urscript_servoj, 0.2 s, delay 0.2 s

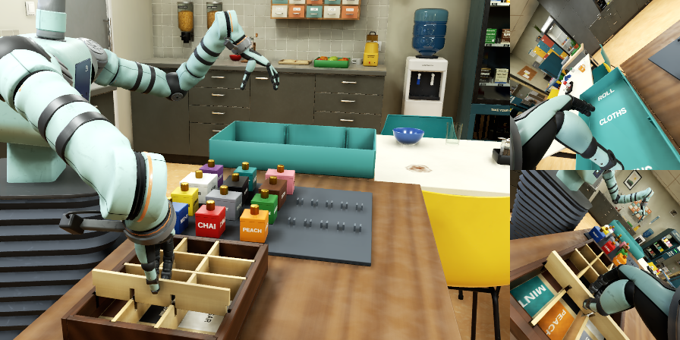R joints 60 102 -98 54 -48 105 19, 308 -638 85, 0 2 -100, 28 96 2, 1, tips 14 33 105, 20 47 105, 5 46 106. L joints 61 44 -12 102 94 -135 84, 565 242 240, 0 0 -100, -100 0 0, 81, tips 13 10 103, 18 -89 104, 3 -90 105. Torso joints 244. Base. Camera 357 -1286 438, 12 95 -28, 99 -12 1
servoj([1.0504, 1.7762, -1.7148, 0.9354, -0.8427, 1.8305, 0.3314]) # right
rq_move(252) # right
set_thumb([0.014, 0.033, 0.105]) # right
set_index([0.020, 0.047, 0.105]) # right
set_middle([0.005, 0.046, 0.106]) # right
servoj([1.0667, 0.7726, -0.2144, 1.7884, 1.6420, -2.3634, 1.4710]) # left
rq_move(0) # left
set_thumb([0.013, 0.010, 0.103]) # left
set_index([0.018, -0.089, 0.104]) # left
set_middle([0.003, -0.090, 0.105]) # left
set_torso([0.244])
set_base([0.000, 0.000, 0.0000])

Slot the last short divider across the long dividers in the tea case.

servoj([1.0284, 1.7590, -1.7175, 0.9274, -0.8168, 1.8095, 0.3240]) # right
rq_move(255) # right
set_thumb([0.016, 0.049, 0.099]) # right
set_index([0.019, 0.040, 0.103]) # right
set_middle([0.005, 0.039, 0.102]) # right
set_base([0.000, 0.000, 0.0003])
